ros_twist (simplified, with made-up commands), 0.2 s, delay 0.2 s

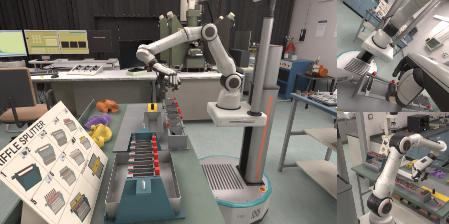R 472 77 148, -10 15 -98, -96 23 13, 12, tips 24 42 154, 25 91 156, 9 62 106, -14 57 94, -30 56 85. Base. Camera 546 1415 509, -5 -94 -35, -100 5 1

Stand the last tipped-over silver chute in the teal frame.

twist: {linear: {x: -0.009, y: -0.072, z: -0.015}, angular: {x: 0.20, y: 0.11, z: -0.66}}
gripper: {position: 0.013}
thumb: {thumb_x: 0.000, thumb_y: 0.000, thumb_z: 0.000}
index: {index_x: 0.000, index_y: 0.000, index_z: 0.000}
middle: {middle_x: 0.000, middle_y: 0.000, middle_z: 0.000}
ring: {ring_x: 0.000, ring_y: 0.000, ring_z: 0.000}
little: {little_x: 0.000, little_y: 0.000, little_z: 0.000}
cmd_vel: {linear: {x: 0.000, y: 0.000}, angular: {z: 0.00}}
